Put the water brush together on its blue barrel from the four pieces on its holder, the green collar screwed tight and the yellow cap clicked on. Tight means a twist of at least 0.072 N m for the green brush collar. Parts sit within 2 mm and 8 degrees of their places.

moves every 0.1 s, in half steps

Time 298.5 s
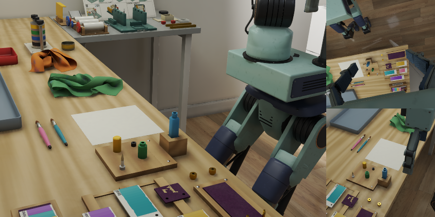C523 R561536472500600500550500413138e581464557

R500500500500500500460
R493504502500502500460
R482512502500506500460
R461524507498512499460
R441538509498518499460
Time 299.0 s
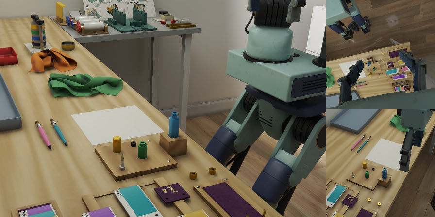C523 R555540473500600500544500410101e581464557

R424548514500522500460
R415554515500526500460
R413556516500528500460
R410556517499528502466
R411556515501528503500
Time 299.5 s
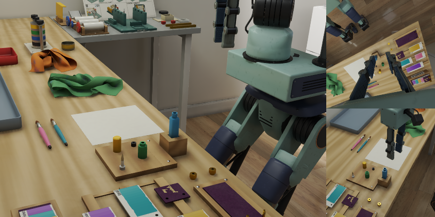C523 R532554478500600500521500402030e576465552

R410556517501528503500
R410558517499528502500
R410558517499528502500
R411556515500526500500
R411558513500526500500
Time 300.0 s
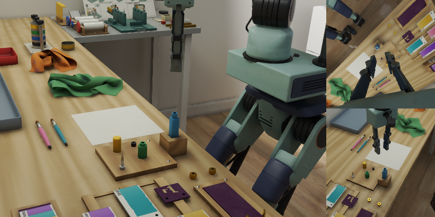C523 R507570482501600500495501400031e567469541

R416564513499526502500
R426572514499524502500
R436582512499520502500
R447590510499516502500
R464594505499512502500
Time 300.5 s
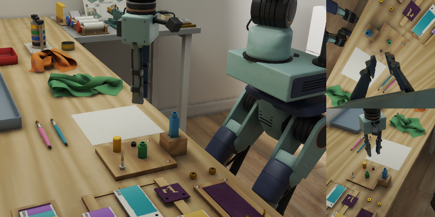C523 R490590486501600500476501403031e554478529

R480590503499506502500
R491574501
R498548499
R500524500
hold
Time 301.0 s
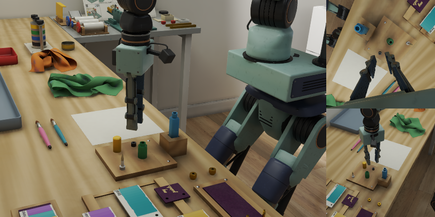C523 R487606486500600500474500403031e547484523

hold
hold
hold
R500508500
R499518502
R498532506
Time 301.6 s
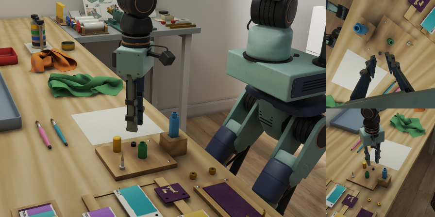C523 R487608486500600500474500403031e547485523

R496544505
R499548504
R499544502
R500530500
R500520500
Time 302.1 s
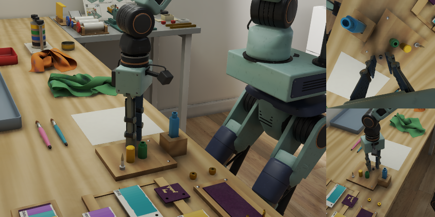C523 R487619487500600500474500403030e543490520

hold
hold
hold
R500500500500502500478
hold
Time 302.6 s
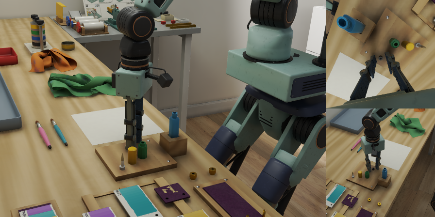C523 R487620487500600500473500404028e542490519

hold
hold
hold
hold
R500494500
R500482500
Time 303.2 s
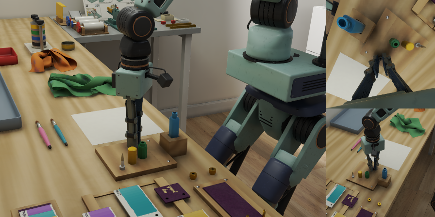C523 R487620487500600500473500404012e542490520

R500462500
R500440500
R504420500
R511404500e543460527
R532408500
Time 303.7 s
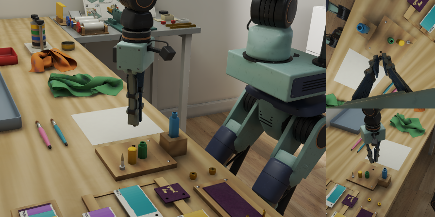C523 R488602487500600500473500404012e550482525

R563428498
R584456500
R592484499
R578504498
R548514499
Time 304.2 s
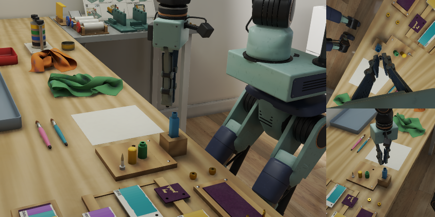C523 R507592487499600500473500404012e564473534

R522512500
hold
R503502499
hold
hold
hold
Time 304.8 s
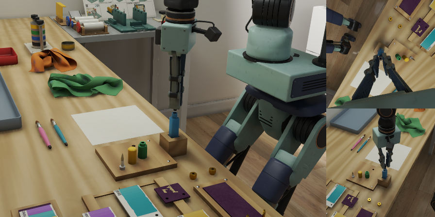C523 R511594487500600500473500404012e564472534

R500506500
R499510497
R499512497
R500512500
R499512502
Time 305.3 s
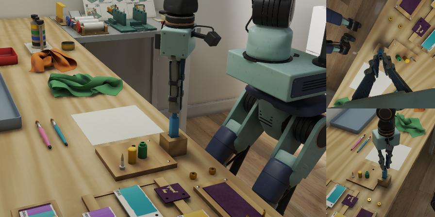C523 R511597486500600500473500404012e564473532

R500510500
R500506500
hold
hold
R500504500500500500518
hold
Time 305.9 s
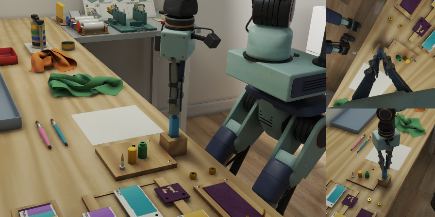C523 R511598486500600500473500404015e563473532

hold
hold
hold
hold
R500494500
R500484500
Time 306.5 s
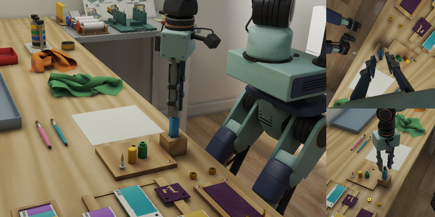C523 R511597486500600500473500404030e563473532

R489476489500504500500
R472476472500508500500
R453484454500512500500
R439496442500512500500
R430504437500512500500
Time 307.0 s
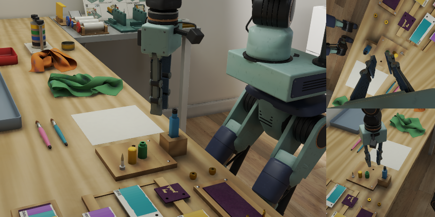C523 R499593476500600500465500406030e559478526

R429508434500512500500
R434516436499512502500
R437532440497514501500
R450550453497516501500
R468564471497514501500
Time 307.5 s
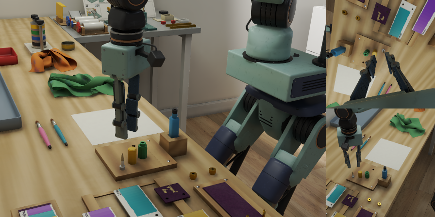C523 R483601461501600501453501412030e547494512

R487558484499510502500
R496542494499506502500
R498522499
hold
R500500500
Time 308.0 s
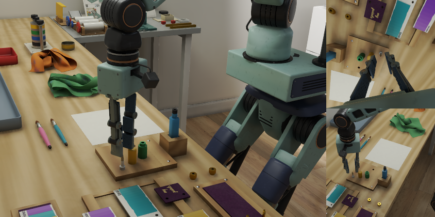C523 R482609460500600500449500414030e544500508

hold
hold
R500512500
R500524500
R497540501
R497548501
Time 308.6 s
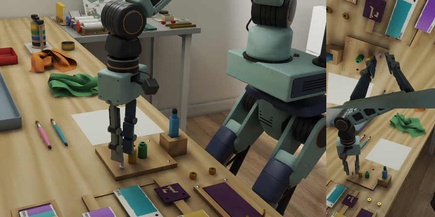C523 R482614460500600500449500414030e543502507

R500544500
R500530500
R500510500
R500502500
hold
hold
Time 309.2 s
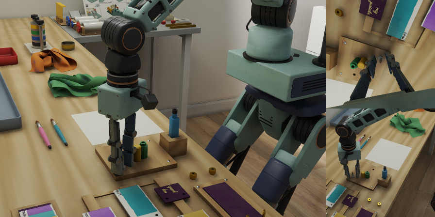C523 R482620460500600500449500414030e541505505

R500502500500500500478
hold
hold
hold
hold
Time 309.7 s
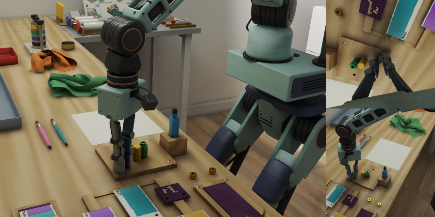C523 R482621460500600500450500414012e541505505

hold
R500494500
R500484500
R500470500
R502454501500496500500
R505436504500494500500
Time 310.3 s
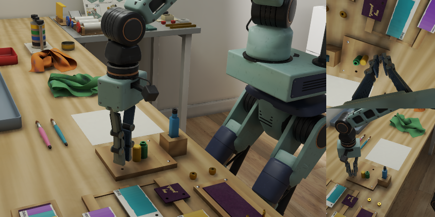C523 R482616460500600500450500414012e543502507

R509418510500492500500
R521412519500490500500
R533416532501486498500
R546434543501486498500
R557456554503486499500
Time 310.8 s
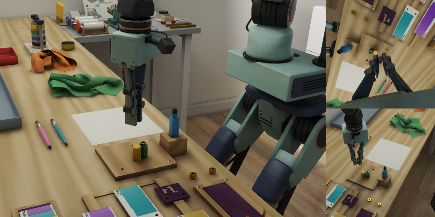C523 R489593466500600499460499408012e551486518

R566476562503486499500
R569494565501488498500
R566502562501490498500
R562504556503490499500
R546506543503492499500
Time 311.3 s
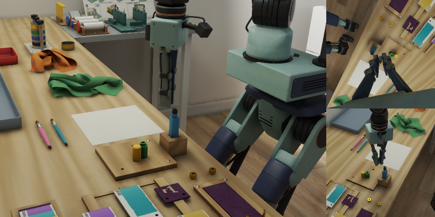C523 R506591481500600499470499405012e563473532

R527510525501494498500
R513510511
R505506504
hold
hold
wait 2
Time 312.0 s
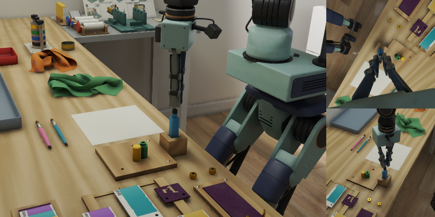C523 R511592486500600500473500404012e564472535

R496500500
R493500502
hold
R499500502
hold
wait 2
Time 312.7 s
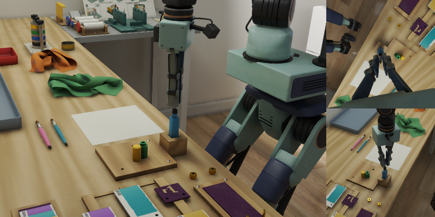C523 R510592487500600500473500404012e564472535

R503504499
R505508498
R503512497
R501512498
R500510500
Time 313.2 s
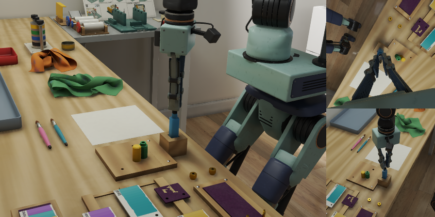C523 R511595486500600500473500404012e563473534

R500508500
hold
hold
R500502500500500500522
hold
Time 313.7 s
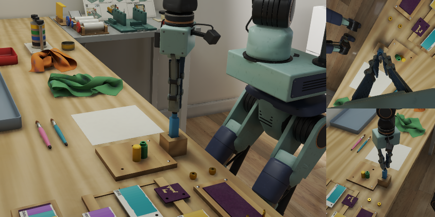C523 R511595486500600500473500404016e563473533

hold
hold
hold
hold
R500498500500498500500
R500490500500494500500
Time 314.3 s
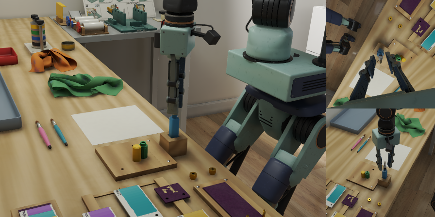C523 R511595486500600500474500404034e563473533

R500476500500488500500
R500454500500476500500
R495440496499464502500
R470454478500452500500
R444480461502444501500
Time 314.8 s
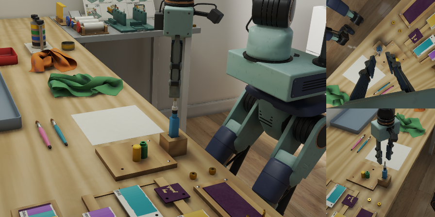C523 R508584485500600499501499400034e564471537

R431516450502436501500
R436542454500434500500e446544445
R452568464500434500500
R468584477499438502500
R485584490497446501500
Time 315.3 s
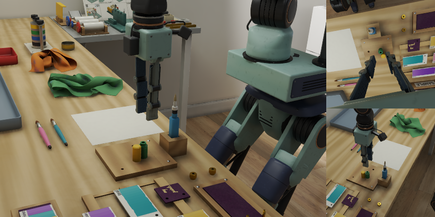C523 R494597474500600501557500418034e550482525

R495574496497456501500
R500554500499470502500
R500534500500482500500
R501514498
hold
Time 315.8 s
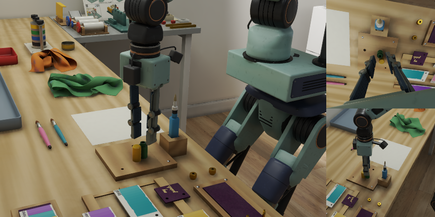C523 R493609474500600500576500435034e544487522

hold
hold
R502512505
R503524508
R504528506
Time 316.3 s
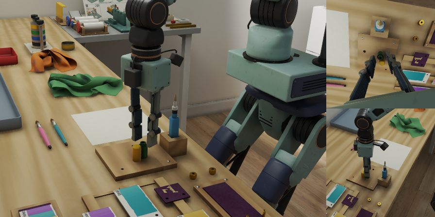C523 R493612474500600500576500435034e544488522

R501524503
R500514500
hold
hold
hold
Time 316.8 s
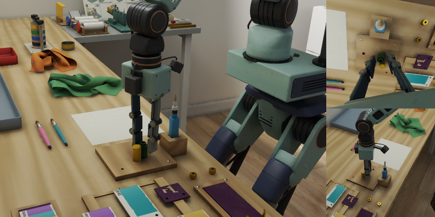C523 R494615475500600500576500435034e543489521

R499488497
R498478495
R496472494
R497476497
R499484497
